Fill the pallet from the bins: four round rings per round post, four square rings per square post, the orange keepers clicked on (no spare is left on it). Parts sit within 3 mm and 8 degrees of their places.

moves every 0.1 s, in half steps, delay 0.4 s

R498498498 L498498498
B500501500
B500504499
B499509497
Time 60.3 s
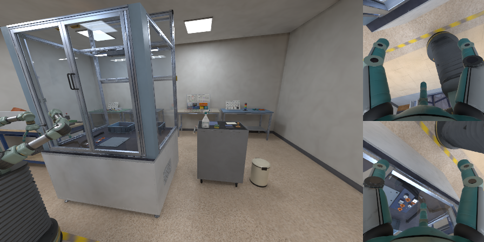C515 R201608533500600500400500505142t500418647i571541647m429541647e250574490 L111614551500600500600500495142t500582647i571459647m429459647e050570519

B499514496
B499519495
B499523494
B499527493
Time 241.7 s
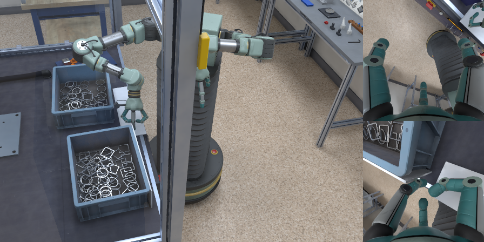C543 R453821578500585448499552585010t500501646i517510608m483509608e391746632 L523746558500600500402500521142t500582647i571459647m429459647e588702580

hold
Rt500498500
R499496502
R497496500t500498501 B500502500
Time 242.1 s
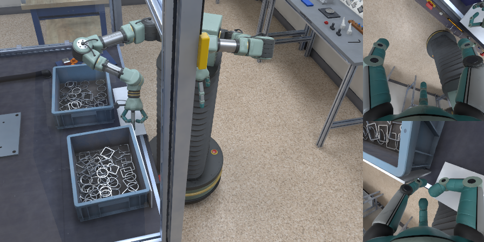C543 R453822579500586448499552586010t500501646i517510608m483509608e391746632 L523746558500600500402500521142t500582647i571459647m429459647e588701580

R496496499 B499503500
R496498499 B499504499
R493498500499500502500 B499505499
R490498500 B499506499
R488498499t500498501 B499507499
R486496499 B499508498
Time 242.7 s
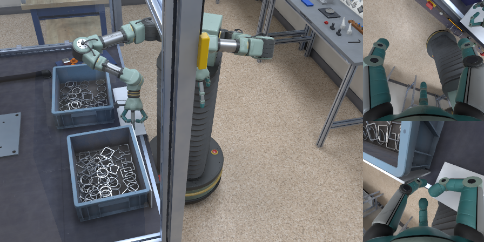C543 R453822579500586449499551586010t500501646i517510608m483509608e392746633 L524746558500600500402500521142t500582647i571459647m429459647e589702580

R484496498500498500500 B498509498
R482498497 B498510498
R481498498t500497502 B498511498
R481498498 B498512497
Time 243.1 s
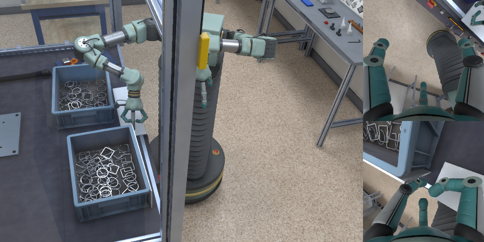C543 R453822579500585448499552585010t500500646i517510608m483509608e393746635 L526746557500600500402500522142t500582647i571459647m429459647e592702579

R480496497 B497512497
R477496497500498500500 B497513497
R474496498 B497513498
R474498498 B498514497
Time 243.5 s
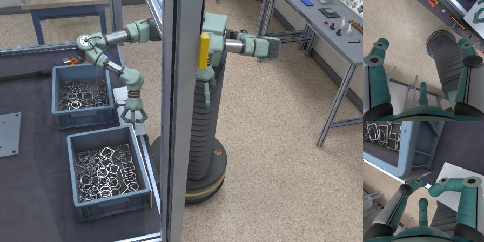C543 R453822579500585448499552585010t500500647i517510608m483509608e395746640 L529746557500600500403500522142t500582647i571459647m429459647e596702579

R472498497t500498500 B497515497
R471498495500498500500 B497516497
R470496497 B497516497
R470496497e491490518 B497516496
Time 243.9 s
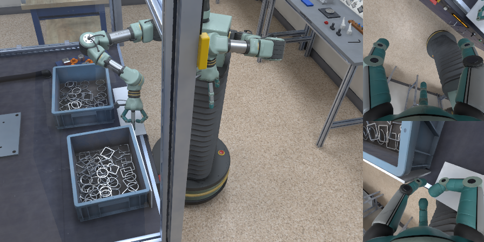C543 R453822579500586448499552586010t500500647i517510608m483509608e398746645 L534746557500600500403500523142t500582647i571459647m429459647e601702578

R470498497500498500500 B497516496
R467498497 B497517497
R467498497 B497517497
R468496496500498500500t500497502 B496517496
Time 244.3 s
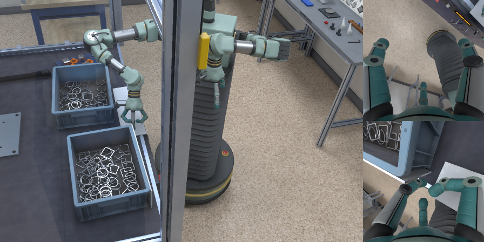C543 R453822579500586448499552586010t500500646i517510608m483509608e403745651 L540746557500600500403500524142t500582647i571459647m429459647e606702577

R466498495 B496517496
R465498496 B497518496
R465496496 B497518497
R465496496500498500500 B497518496
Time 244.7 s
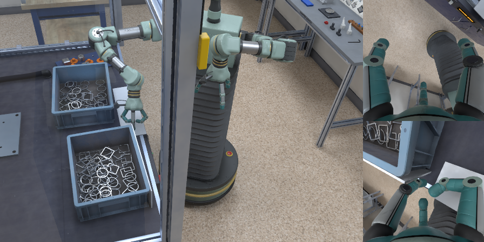C543 R453822579500586448499552586010t500500646i517510608m483509608e408744657 L546746557500600500403500525142t500582647i571459647m429459647e613701576

R468498496 B497517496
R468498496 B497517496
R467498497 B496516497
R468498496 B496516497
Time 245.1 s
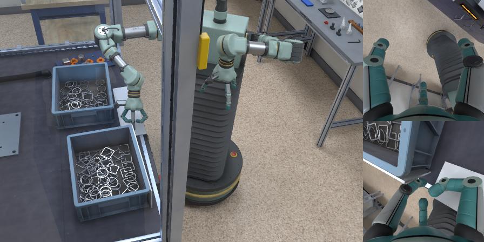C543 R453822579501586448499552586010t500500647i517510608m483509608e415744662 L553746556500600500403500526142t500582647i571459647m429459647e619701575

R470498497502498501500e500492503 B497516497
R470498497e499490504 B497516497
R471496495e500492500 B497515497
R472498497 B497514497
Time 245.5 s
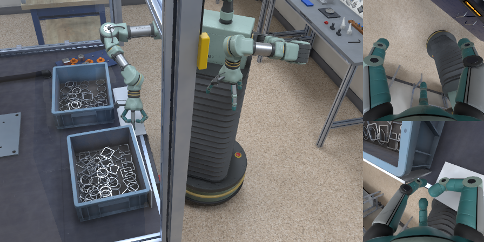C543 R453822579501585448499552585010t500500647i517510608m483509608e421744666 L558746556500600500404500527142t500582647i571459647m429459647e625701574

R474498498500498500500 B498514497
R474498498 B498513497
R475498496 B498512497
R478498496 B497512498
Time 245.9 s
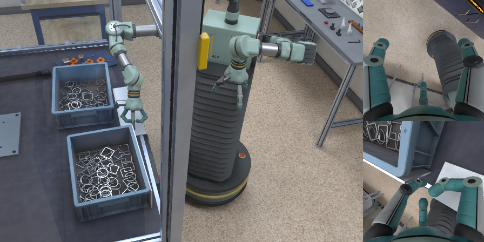C543 R453822579500586449499551586010t500500647i517510608m483509608e427743668 L563746555500600500404500528142t500582647i571459647m429459647e631701572

R478498496 B498511498
R481498498 B498510498
R482498497500498500500t500496502 B498509498
R484498498 B498508498
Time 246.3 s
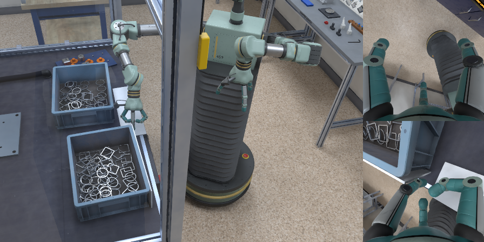C543 R453822579501586448499552586010t500501646i517510608m483509608e432743671 L568746555500600500404500529142t500582647i571459647m429459647e635701571

R487498498 B499507498
R488498499 B499506499
R491498498t500496501 B499506499
R492498497 B499505499
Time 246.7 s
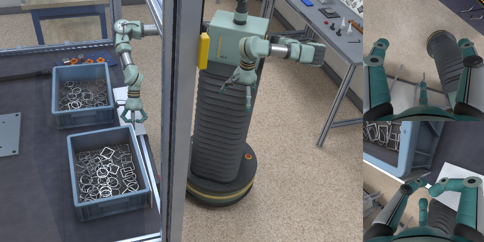C543 R453822579501585448499552585010t500501647i517510608m483509608e436743672 L572746554500600500404500529142t500582647i571459647m429459647e639701571

R495498496
B500502500
R498498499
Rt500494503
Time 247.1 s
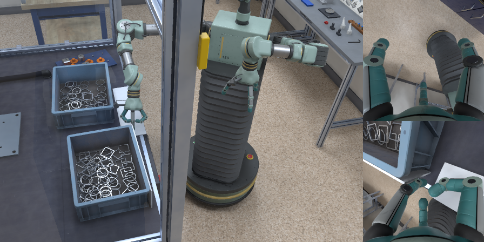C543 R453822579501585448499552585010t500500646i517510608m483509608e438743673 L573746554500600500405500530142t500582647i571459647m429459647e641701570

R500498497
B500501500
R498498496t500494503 B499502499
R498496496 B499503499
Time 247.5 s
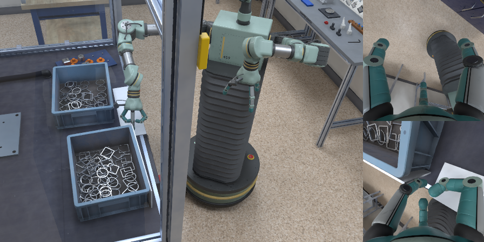C543 R452822579500585448499552585010t500501646i517510608m483509608e439743673 L574746554500600500405500530142t500582647i571459647m429459647e641701570

R498496496t500494503 B499503499
R497496498 B499504500
R495496496 B499505499
R495496496500498500500 B499505499
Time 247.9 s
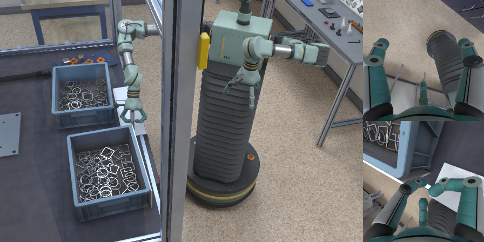C543 R452822579500585448499552585010t500500646i517510608m483509608e440743673 L574746554500600500405500530142t500582647i571459647m429459647e642701570

R494496495 B499505499
R492496497 B499506499
R491496496 B499507499
R491496496 B499507498
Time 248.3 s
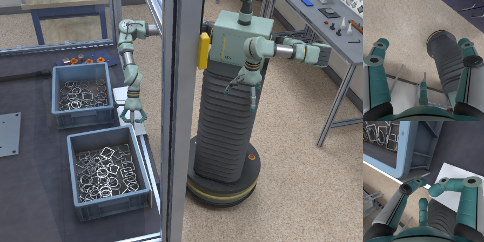C543 R452822579500586448500552586010t500499647i517510608m483509608e441743673 L576746554500600500405500530142t500582647i571459647m429459647e644701569

R491496496t500495502 B499508498
R489496494 B498508498
R486496495500498500500e502494487 B498509499
R486496495t500496502 B498509499
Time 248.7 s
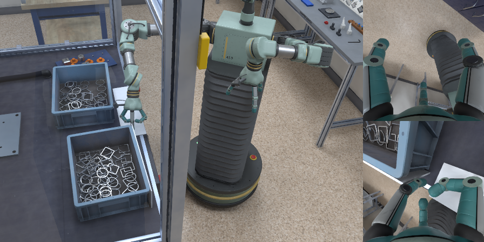C543 R452822579501586448499552586010t500500647i517510608m483509608e444743674 L578746554500600500405500531142t500582647i571459647m429459647e646701569

R486496495 B498509498
R488496493 B498509498
R486496495 B498510498
R484496495499498502500 B498511498
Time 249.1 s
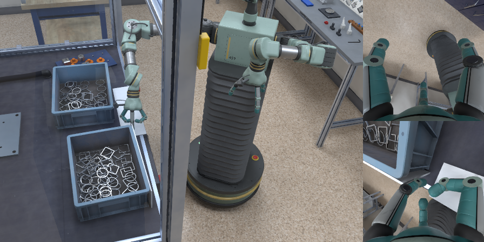C543 R452822579501585448499552585010t500500647i517510608m483509608e448742674 L581746553500600500405500531142t500582647i571459647m429459647e649701568

R484496495 B498511497
R485496494 B498511498
R484496495502498501500 B498511498
R484496495 B498511498
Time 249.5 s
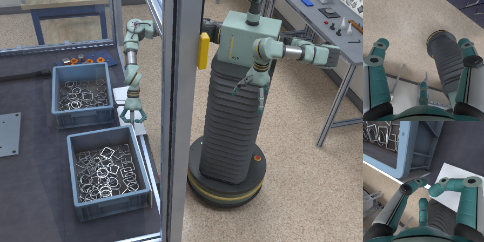C543 R452822579500585448500552585010t500500647i517510608m483509608e452742674 L584746553500600500405500532142t500582647i571459647m429459647e653701567

R485498494 B498511497
R485496494500498500500t500495502 B498511498
R484496495 B498511498
R484496495t500494502 B498511498
